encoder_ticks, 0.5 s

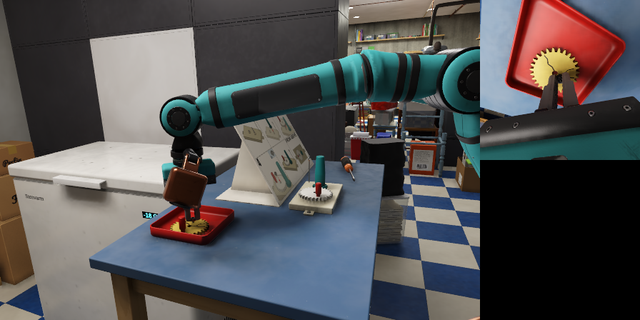R joints -44 26 74 0 80 -109, 674 591 41, 0 0 -100, -45 -89 0, 10. Camera 65 974 347, 73 -64 -25, -67 -74 -5
1548,2340,2888,2049,2960,803,10

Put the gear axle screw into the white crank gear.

1583,2188,3034,2051,2968,595,0
